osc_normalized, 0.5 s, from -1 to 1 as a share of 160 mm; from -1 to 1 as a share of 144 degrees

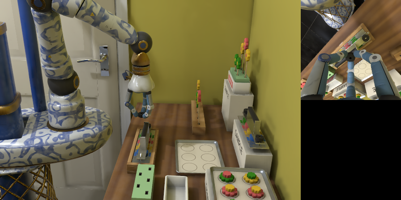R 326 -139 140, -1 2 -100, 100 0 -1, 19, tips 0 -18 146, 14 8 146, -16 10 146. Base. Camera 155 -1160 608, 18 91 -38, 98 -20 0

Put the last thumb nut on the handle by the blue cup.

[-0.130, -0.720, -0.098, 0.001, -0.002, 0.260, 0.94, 0.000, 0.000, 0.000, 0.000, 0.000, 0.000, 0.000, 0.000, 0.000, 0.000, 0.000, 0.000]
